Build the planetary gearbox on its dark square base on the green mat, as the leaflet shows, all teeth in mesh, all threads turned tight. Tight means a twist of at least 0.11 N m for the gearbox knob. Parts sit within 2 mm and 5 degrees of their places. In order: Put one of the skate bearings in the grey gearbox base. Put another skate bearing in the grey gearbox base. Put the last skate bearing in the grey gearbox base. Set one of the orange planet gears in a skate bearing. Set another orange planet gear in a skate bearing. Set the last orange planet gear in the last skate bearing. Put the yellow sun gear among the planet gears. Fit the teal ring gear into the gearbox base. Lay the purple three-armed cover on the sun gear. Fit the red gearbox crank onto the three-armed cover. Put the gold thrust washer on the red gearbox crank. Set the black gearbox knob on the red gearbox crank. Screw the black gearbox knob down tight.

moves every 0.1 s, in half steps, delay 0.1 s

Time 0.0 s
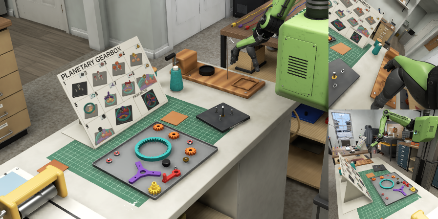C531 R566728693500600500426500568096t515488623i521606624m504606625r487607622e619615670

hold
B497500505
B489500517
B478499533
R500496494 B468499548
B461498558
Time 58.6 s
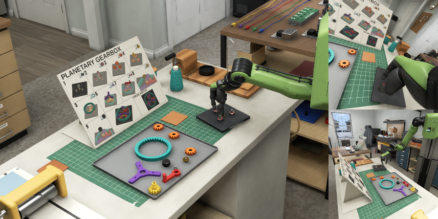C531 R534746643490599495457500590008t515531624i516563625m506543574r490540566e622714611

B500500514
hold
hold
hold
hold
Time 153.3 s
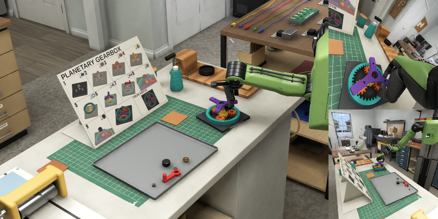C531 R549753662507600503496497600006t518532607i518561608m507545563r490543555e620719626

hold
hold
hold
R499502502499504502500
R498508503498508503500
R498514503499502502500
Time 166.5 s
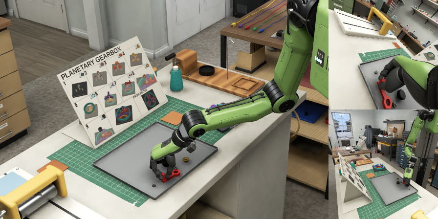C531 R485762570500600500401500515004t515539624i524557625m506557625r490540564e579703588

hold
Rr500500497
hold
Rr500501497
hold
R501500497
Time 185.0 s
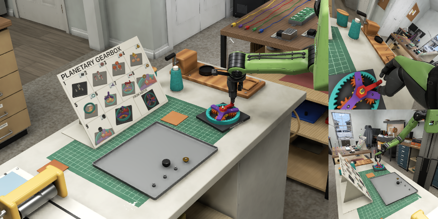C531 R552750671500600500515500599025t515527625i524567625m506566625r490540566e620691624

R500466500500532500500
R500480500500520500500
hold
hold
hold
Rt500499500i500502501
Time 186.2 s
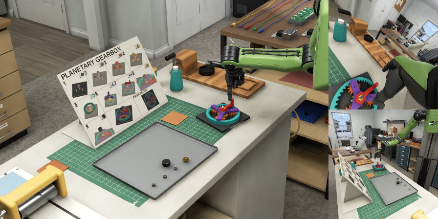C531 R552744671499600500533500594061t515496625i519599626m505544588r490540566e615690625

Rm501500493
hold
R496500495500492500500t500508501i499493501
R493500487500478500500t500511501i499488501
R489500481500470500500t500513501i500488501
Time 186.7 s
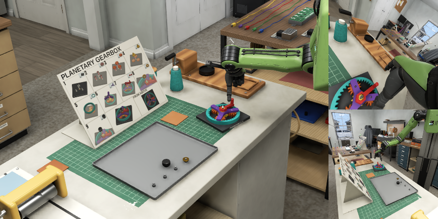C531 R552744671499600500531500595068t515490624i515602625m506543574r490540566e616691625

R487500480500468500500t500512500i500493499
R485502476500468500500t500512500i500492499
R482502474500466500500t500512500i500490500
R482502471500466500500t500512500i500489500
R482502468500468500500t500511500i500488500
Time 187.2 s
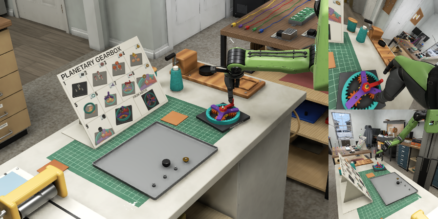C531 R548744666500600500501500600040t515510624i515585625m506543574r490540566e621691623

R478504466500468500500t500509500i500488500
R477504465500468500500t500508500i500494500
R475502460500468500500t500502500i500496500
R472502458500468500500t500503500i500498500
R470504454500468500500t500502499i500494499m500500499r500500499
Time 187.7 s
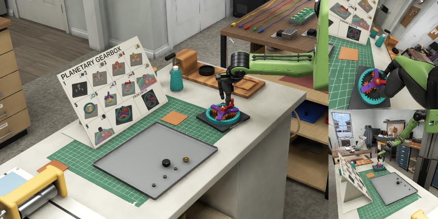C531 R543745656500600500470500596020t515523625i515571626m506543574r490540566e624693620

R469504451500466500500t500502500i500499500m500501500r500501500
R466504446500466500500r500501500
R464504442499468502500m500500501r500500501
R461504440499468502500
R459504436500466500500
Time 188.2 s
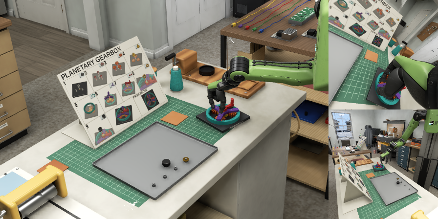C531 R534746643500600500442500582017t515525624i515569626m506544574r490541566e622698612

R457504431500466500500
R455504427499468502500
R452504425499468502500
R450504424500468500500
R451506422500468500500
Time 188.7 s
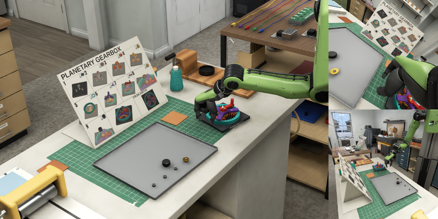C531 R522747624500600500420500559017t515525625i515569626m506543574r490540567e615704599

R450506421500468500500
R451508422500470500500
R455510425499472502500
R462516435499476502500
R469524451500482500500
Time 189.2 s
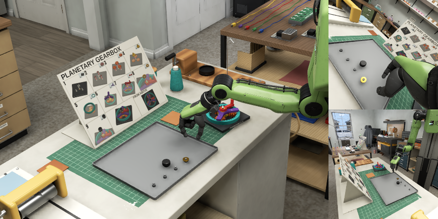C531 R509749604500600500406500534017t515525625i515569626m506543574r490540567e604707583

R480530467500490500500
R489530484500496500500
R498522493500498500500
R501510498
hold
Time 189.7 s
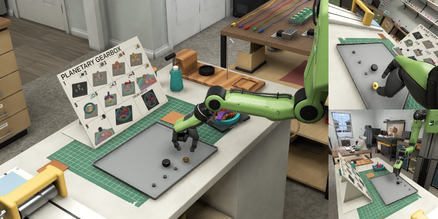C531 R504756596500600500403500524017t515525625i515569626m506543574r490540567e599707577

hold
hold
R497510498
R496520495
R498526496500498500500
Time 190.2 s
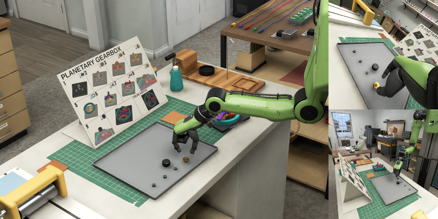C531 R504758596500600500403500524017t515525625i515569626m506543574r490540567e599707577

R500528497
R498526499
R498520499
R500516500
R500510500
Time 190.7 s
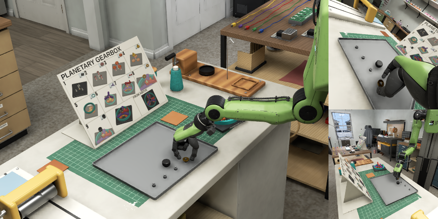C531 R503764596500600500403500523017t515525625i515569626m506543574r490540567e598707577

R500506500
hold
hold
Rt500505500i500495500
Ri500494500
Rt500505500i500494500
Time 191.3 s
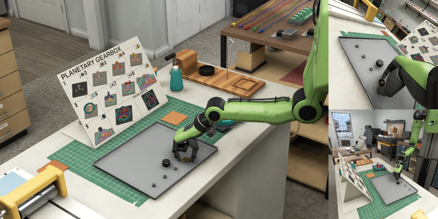C531 R503765596500600500403500523014t515527625i515567626m506543574r490540567e598707577

Rt500505500i501493500
Ri501495500
Rt500504499i501494498m500500499r500500499
Rt501510497i501489496m500500497r500500497
Rt502515495i502485495
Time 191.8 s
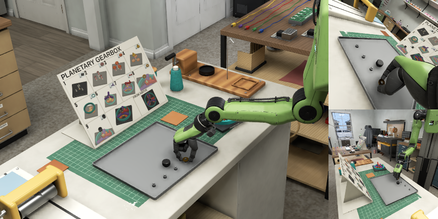C531 R503765596500600500403500523009t515529625i516562626m506543574r490540566e598707577

Ri502487496m500500497r500500497
Rt501516495i502486495m500500497r500500497
Rt501515496i502485495m500500497r500500497
Rm500500497r500500497
hold
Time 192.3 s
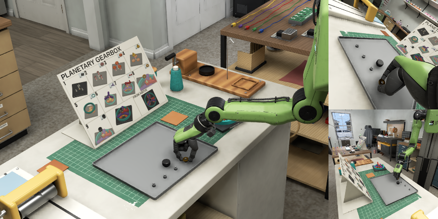C531 R503765596500600500403500523007t515531624i515562625m507544569r490540561e598707577

R500498500t502515495m500500497r500501497
R500488500
R502476501m500500497r500501497
R507466508500504500500
R513462520500508500500m500501497r500501499
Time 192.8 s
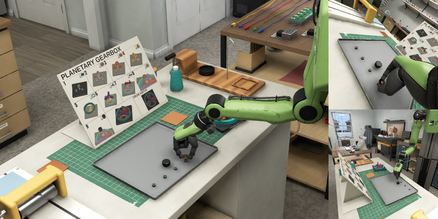C531 R504762596500600500403500524007t515531624i515562625m507544565r490542557e599707577

R524464544500516500500
R536472565500524500500
R544480577500528500500
R548488582500530500500
R547490584500532500500
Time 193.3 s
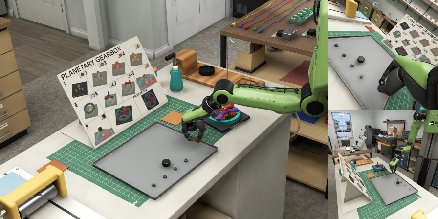C531 R512754611499600500409499542007t515531624i515562625m507545563r490542556e606707586

R547492584501532498500
R545490585501532498500
R548492585501534498500
R546492581500536500500
R544492577500536500500
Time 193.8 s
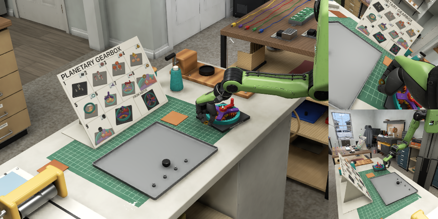C531 R525752634500600500427500568007t515531624i515562625m507545563r490542556e616703602

R541492575501534498500
R539490570501534498500
R537492566500536500500
R535494562500536500500
R532496557500534500500
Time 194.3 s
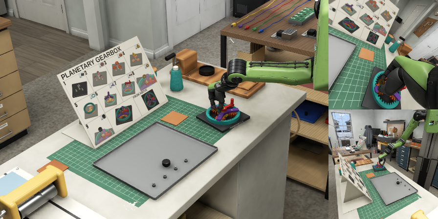C531 R536750653499600500454500589007t515531624i515562625m507545563r490542556e621697615

R528500552501530498500
R521506539501520498500
R515510524500510500500
R507508510t503514496r500501499
hold
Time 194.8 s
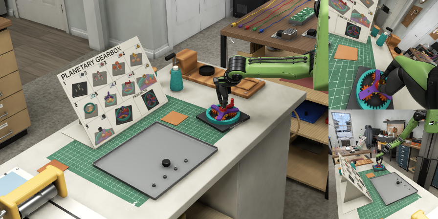C531 R542752663500600500472500596007t515531624i515562625m507545563r490542556e621693620

hold
hold
R502504501
R502506501
R500506500499498502500
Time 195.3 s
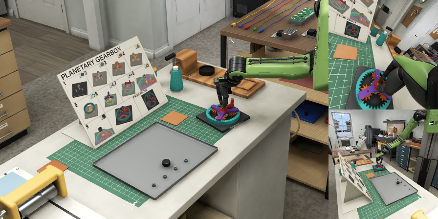C531 R542752663500600500472500596008t516531624i515562625m507545563r490543556e621693620

R498506499
R500506500500498500500
R502504501
R500504500500498500500
R500504500
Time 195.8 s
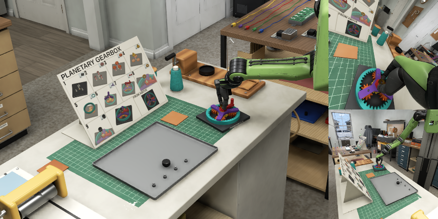C531 R542754663499600500471500596008t516531624i515562625m507545563r490543556e621694620

hold
Rt500515495
hold
hold
Rt501507498i501492498
